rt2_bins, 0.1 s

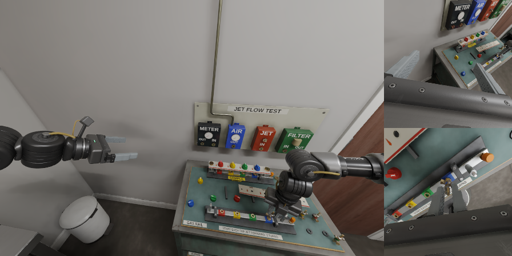R 349 -392 110, 0 0 -100, -62 -78 0, 17. L 535 181 387, 48 -73 -49, -83 -56 1, 110. Base. Camera 138 -12 714, 83 -11 -55, -14 -99 0

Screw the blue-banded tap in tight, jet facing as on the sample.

0 128 128 128 128 128 128 159 128 128 128 128 128 128 0 128 128 128
